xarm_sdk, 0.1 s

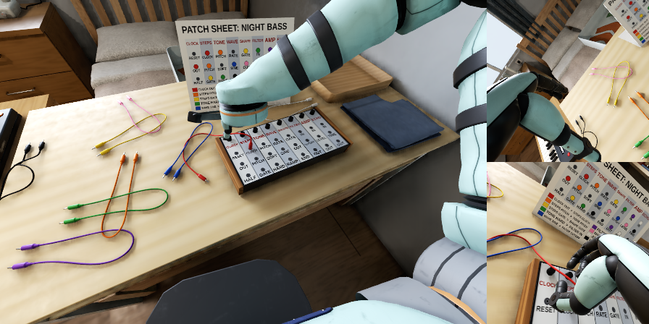R 500 -79 954, 4 15 -99, 97 -26 0, 12, tips 15 22 90, 14 57 92, 5 36 62. L 426 336 1251, 0 1 -100, -100 0 0, 81, tips 13 10 103, 18 -89 104, 3 -90 105. Base. Head -14 46. Camera 167 -28 1308, 53 -17 -83, -24 -97 4
right.set_servo_cartesian([500.3, -78.7, 953.7, -179.8, -8.9, 74.9])
right.set_gripper_position(127)
right.move_thumb(14.5, 22.1, 90.2)
right.move_index(14.3, 57.1, 91.9)
right.move_middle(4.7, 36.3, 62.2)
left.set_servo_cartesian([426.3, 335.7, 1251.0, 179.8, 0.5, -89.9])
left.set_gripper_position(850)
left.move_thumb(12.7, 10.3, 103.3)
left.move_index(17.8, -89.0, 104.3)
left.move_middle(3.5, -89.5, 105.2)
base.move(0.0, 0.0, 0.0)
head.move(-14.2, 45.8)

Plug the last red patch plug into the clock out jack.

right.set_servo_cartesian([496.4, -72.5, 956.4, -180.0, -8.4, 75.0])
right.set_gripper_position(133)
right.move_thumb(14.4, 21.9, 90.2)
right.move_index(14.4, 57.5, 91.6)
right.move_middle(5.2, 36.9, 61.7)
left.set_servo_cartesian([421.6, 343.6, 1250.3, 180.0, 0.1, -89.9])
base.move(-18.7, 43.5, -4.5)
